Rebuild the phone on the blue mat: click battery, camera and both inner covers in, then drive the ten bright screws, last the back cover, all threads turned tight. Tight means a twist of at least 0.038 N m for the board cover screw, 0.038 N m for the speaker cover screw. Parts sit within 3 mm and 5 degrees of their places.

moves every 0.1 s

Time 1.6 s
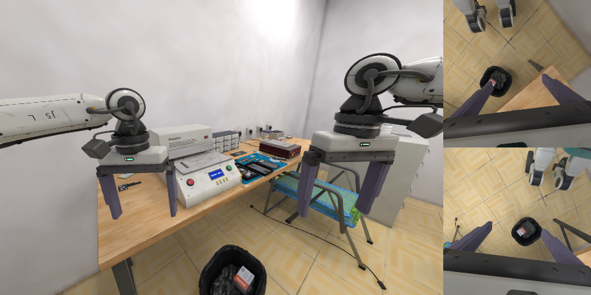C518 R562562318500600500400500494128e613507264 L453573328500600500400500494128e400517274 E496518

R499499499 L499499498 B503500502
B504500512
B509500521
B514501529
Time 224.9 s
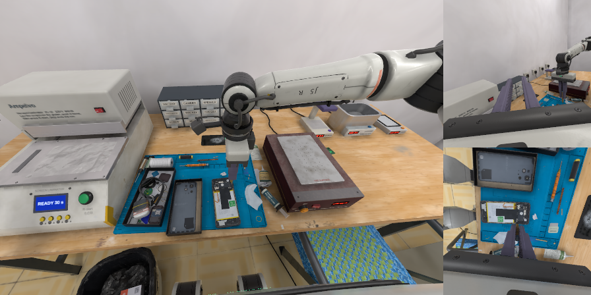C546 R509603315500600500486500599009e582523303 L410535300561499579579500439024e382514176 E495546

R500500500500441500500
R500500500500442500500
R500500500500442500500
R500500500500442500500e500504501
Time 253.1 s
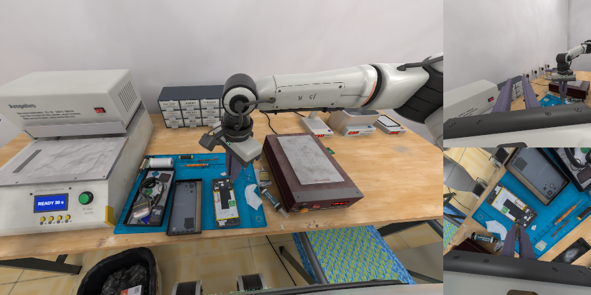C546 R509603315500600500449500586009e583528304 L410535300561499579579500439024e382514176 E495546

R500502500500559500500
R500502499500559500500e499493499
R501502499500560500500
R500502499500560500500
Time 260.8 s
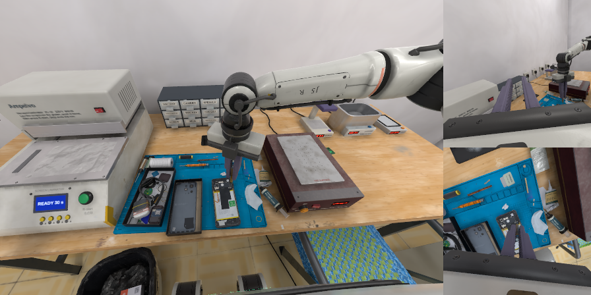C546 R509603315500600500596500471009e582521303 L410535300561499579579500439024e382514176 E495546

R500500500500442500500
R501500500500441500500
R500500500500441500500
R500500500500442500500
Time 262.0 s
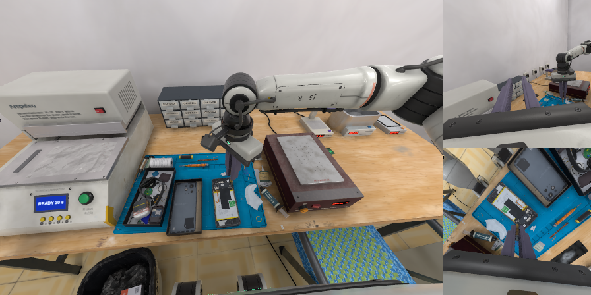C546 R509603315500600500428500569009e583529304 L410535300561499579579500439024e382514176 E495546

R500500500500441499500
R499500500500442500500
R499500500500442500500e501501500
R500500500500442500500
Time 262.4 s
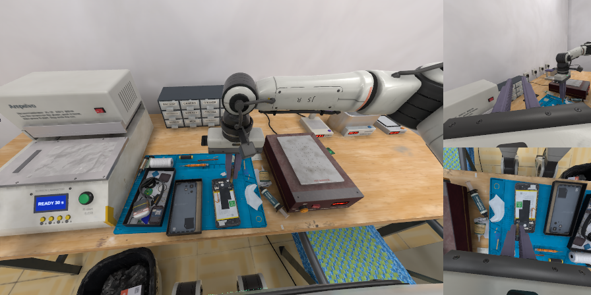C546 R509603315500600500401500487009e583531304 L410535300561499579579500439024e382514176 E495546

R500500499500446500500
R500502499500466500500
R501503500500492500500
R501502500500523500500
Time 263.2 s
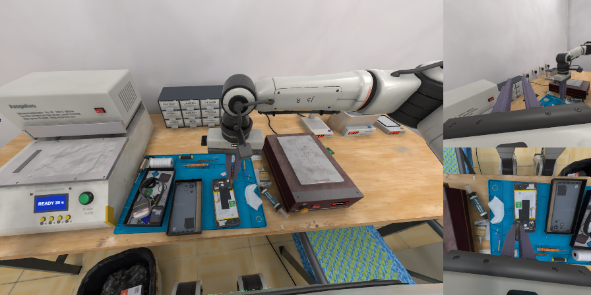C546 R509604315500600500401500515009e583531304 L410535300561499579579500439024e382514176 E495546

R501502500500560500500
R501502500500560500500
R501502500500560500500e500494499
R500502500500560500500
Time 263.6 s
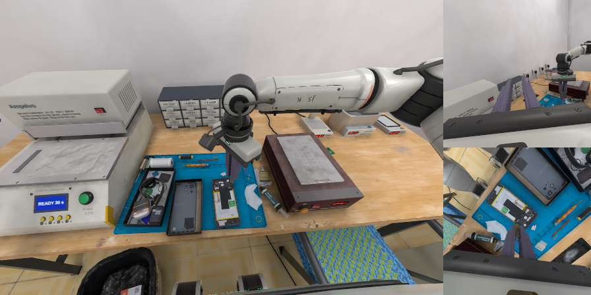C546 R509604315500600500440500580009e583529304 L410535300561499579579500439024e382515176 E495546

R500502500500559500500
R500502500500559500500
R500502500500560500500
R500502500500560500500e500493499
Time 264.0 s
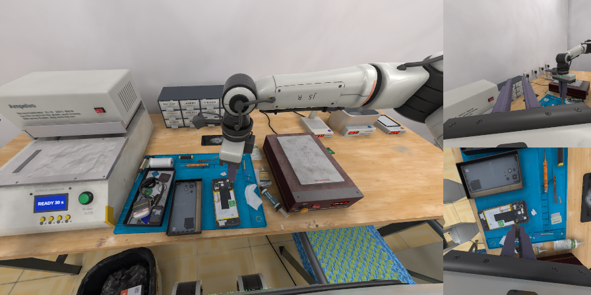C546 R509603315500600499535500594009e583527304 L410535300561499579579500439024e382514176 E495546

R500502500500559500500
R500502499500559500500
R500502499500560500500
R500502500500560500500
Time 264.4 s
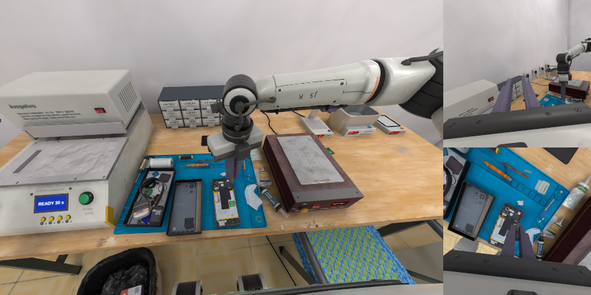C546 R509604315500600500595500532009e583525303 L410535300561499579579500439024e382515176 E495546

R500502500500560500500e497493499
R500501500500560500500
R500501500500559500500
R500501500500559500500
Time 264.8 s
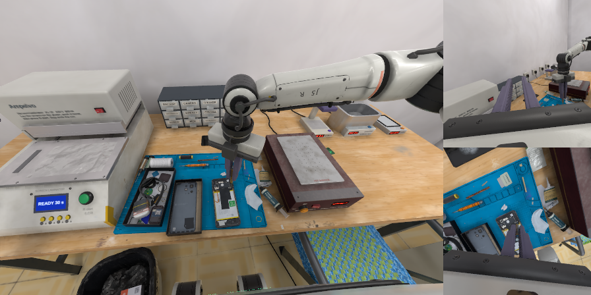C546 R509604315499600500584501445009e582522303 L410535300561499579579500439024e382514176 E495546

R500501500500555500500
R500501500500534500500e497493499
hold
hold
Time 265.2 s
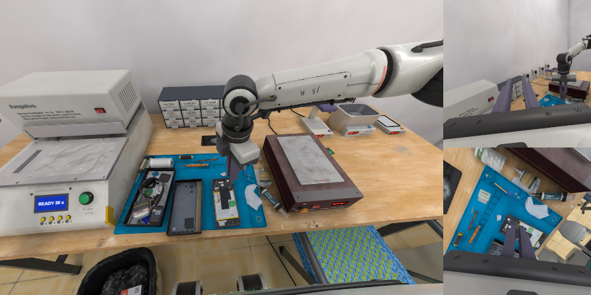C546 R509604315499600500545501411009e582519302 L410535300561499579579500439024e382514176 E495546

hold
R500500500
R500498500500496500500
R500498500500476500500
R500499500500453500500
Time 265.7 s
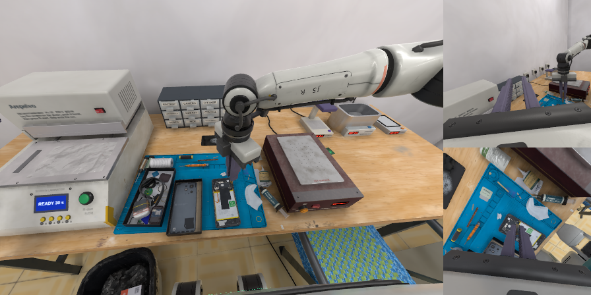C546 R509603315499600500559501419009e582520302 L410535300561499579579500439024e382515176 E495546

R500500500500443499500
R500500501500442500500
R500500501500442500500
R500500500500442500500
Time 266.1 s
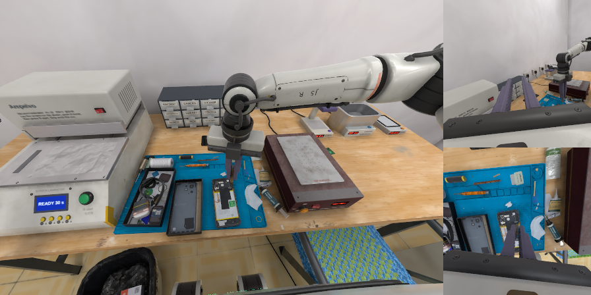C546 R509603315500600500600500493009e582524303 L410535300561499579579500439024e382515176 E495546

R500500500500442500500e501502500
R500500501500442500500
R500500501500441500500
R500500500500441500500
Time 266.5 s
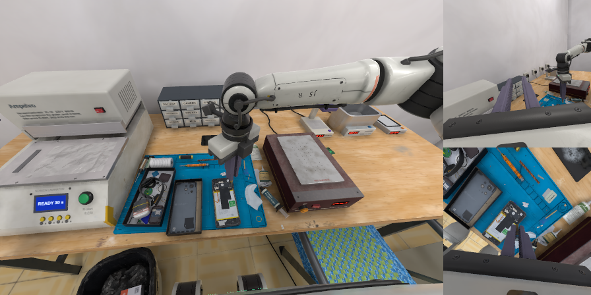C546 R509603315500600500568500573009e582526304 L410535300561499579579500439024e382514176 E495546

R501500500500442500500
R500500500500442500500
R500501500500442500500e502502500
R500500501500442500500
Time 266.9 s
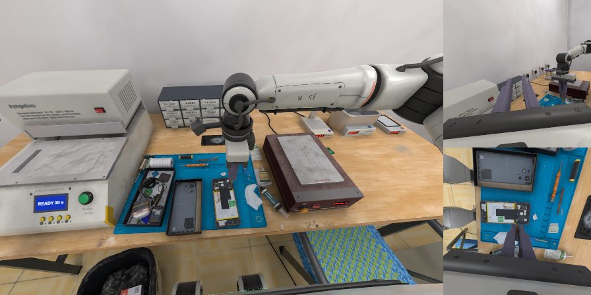C546 R509603315500600500486500599009e583528304 L410535300561499579579500439024e382514176 E495546

R500499501500441500500
R500500500500441500500
R500501500500442500500
R499500500500442500500
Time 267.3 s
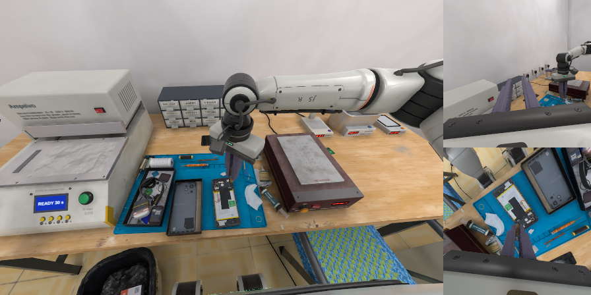C546 R509603315500600500414500551009e583531304 L410535300561499579579500439024e382514176 E495546

R499500500500441499500
R500500500500441499500e500499500
R500500500500442500500
R500500499500446500500
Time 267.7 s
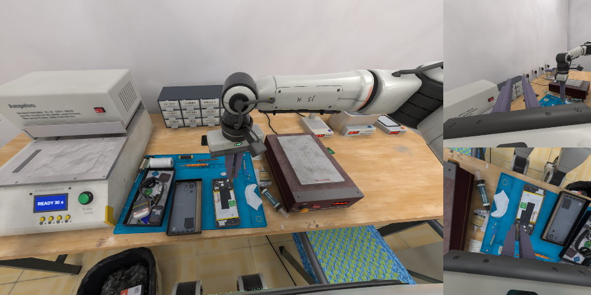C546 R509603315500600500406500466009e583531304 L410535300561499579579500439024e382514176 E495546

R500502499500466500500
R500503499500492500500
R500502500500523500500
R500502500500547500500
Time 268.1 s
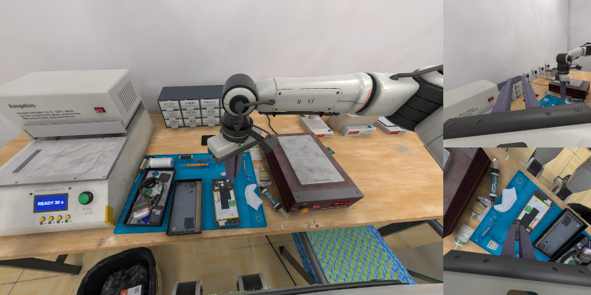C546 R509603315500600500417500445009e583532304 L410535300561499579579500439024e382514176 E495546

R500502500500557500500
R501502500500559500500e499496500
R501502500500560500500
R501502500500560500500
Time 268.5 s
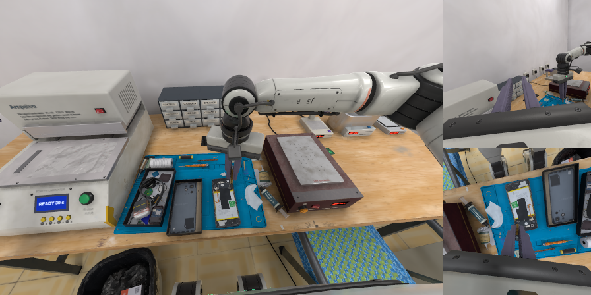C546 R509604315500600500407500536009e583531304 L410535300561499579579500439024e382515176 E495546

R500502500500559500500e501495499
R500502500500559500500
R500502500500559500500
R501502499500559501500
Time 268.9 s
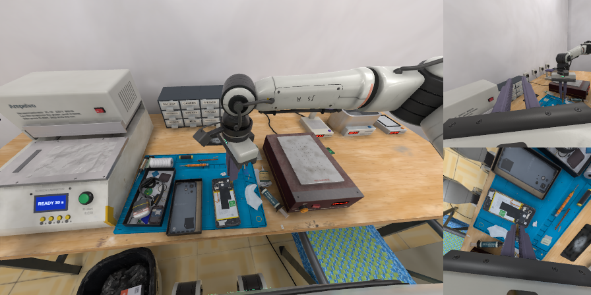C546 R509603315501600500470500595009e583529304 L410535300561499579579500439024e382514176 E495546

R501502499500560501500
R501502499499560500500e500493499
R500502500499559500500
R500502500500559500500
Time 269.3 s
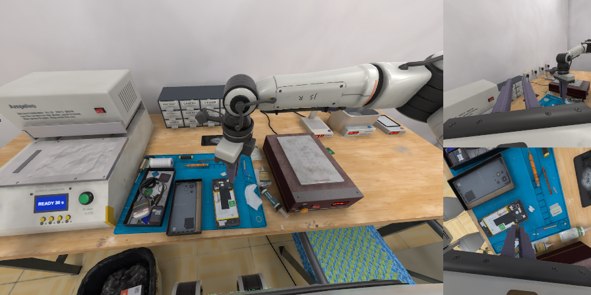C546 R509604315500600500555500583009e583527304 L410535300561499579579500439024e382514176 E495546

R500502500500559500500
R500502500500559500500
R500502500500559500500
R500501500500559499500e497492499
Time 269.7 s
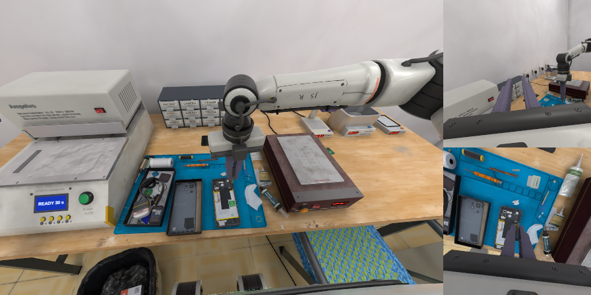C546 R509604315499600500600501509009e583525303 L410535300561499579579500439024e382514176 E495546

R500501500500559500500
R500502500500559500500
R500501500500559500500
R500501500500555500500
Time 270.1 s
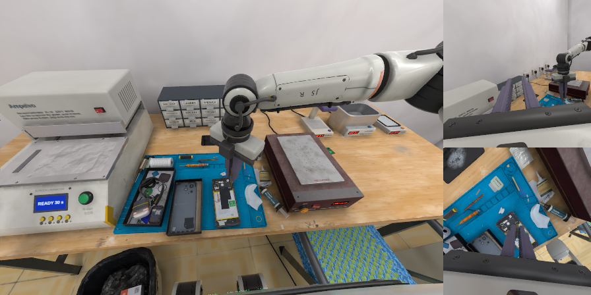C546 R509603315500600500577501437009e582522303 L410535300561499579579500439024e382514176 E495546

R500501500500534500500e498493499
R500501500500512500500
hold
hold
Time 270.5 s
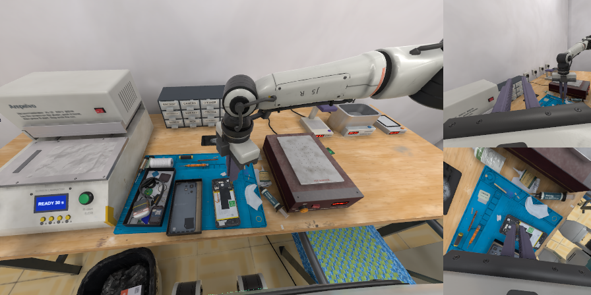C546 R509604315500600500544501410009e582520303 L410535300561499579579500439024e382514176 E495546

R500500500
R500498500500495500500
R500498500500475500500
R500499500500453500500
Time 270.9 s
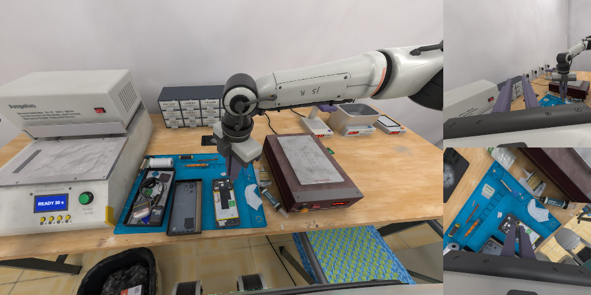C546 R509603315500600500566500425009e582521303 L410535300561499579579500439024e382514176 E495546

R500500501500444500500
R500500501500442500500
R500500500500442500500
R500500500500442500500
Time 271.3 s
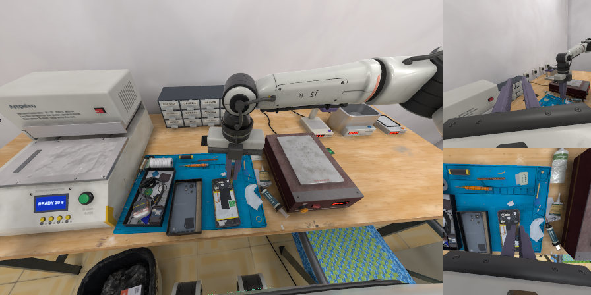C546 R509603315500600500600500504009e583525303 L410535300561499579579500439024e382514176 E495546

R500500500500441500500e499503501
R500500501500441500500
R500500501501442500500
R501500500500442500500
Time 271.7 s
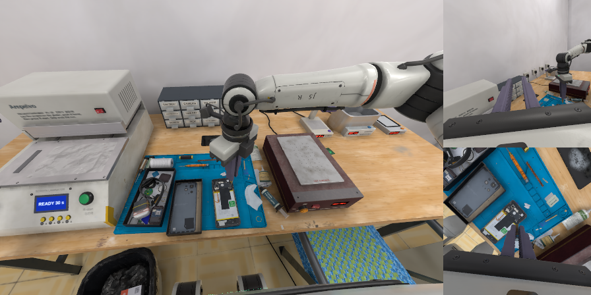C546 R509603315500600500568500573009e583527304 L410535300561499579579500439024e382515176 E495546

R501500500500442500500
R500500501500442500500
R500500500500441500500e500502500
R500500500500441500500
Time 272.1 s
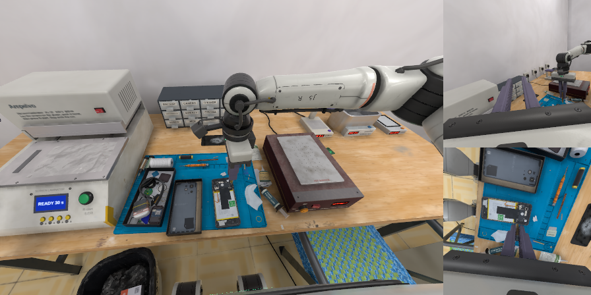C546 R509603315500600500486500599009e583529304 L410535300561499579579500439024e382514176 E495546

R500500500500442500500
R500500500500442500500
R499500500500441500500
R499500500500441499500e498501501
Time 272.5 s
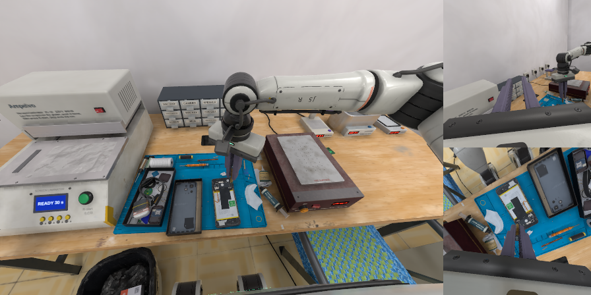C546 R509603315500600500409500541009e583531304 L410535300561499579579500439024e382514176 E495546

R500500500500442499500
R500500500500442500500
R500501500500442500500
R499500500500446500500
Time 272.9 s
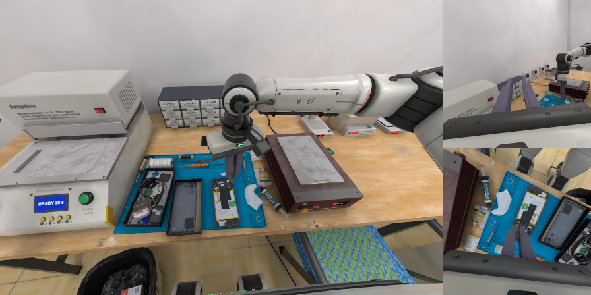C546 R509603315500600500410500456009e583533304 L410535300561499579579500439024e382515176 E495546

R500501499500466500500
R500503499500492500500
R500503500500523500500e499498500
R500502500500547500500
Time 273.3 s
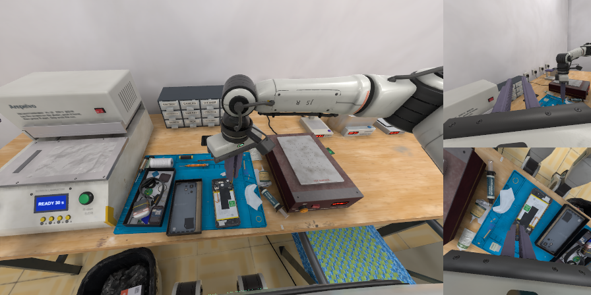C546 R509604315500600500412500452009e583533304 L410535300561499579579500439024e382515176 E495546

R501502500500557500500
R501502500500559500500
R501502500500559500500e501494499
R500502500500560500500
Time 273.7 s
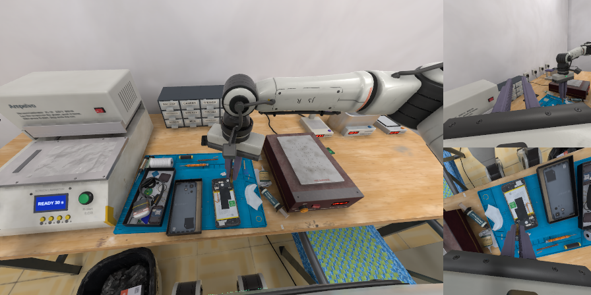C546 R509603315500600501411500546009e583531304 L410535300561499579579500439024e382514176 E495546

R500502500499560500500
R501502500499559500500
R501502500500559500500
R501502499500560500500
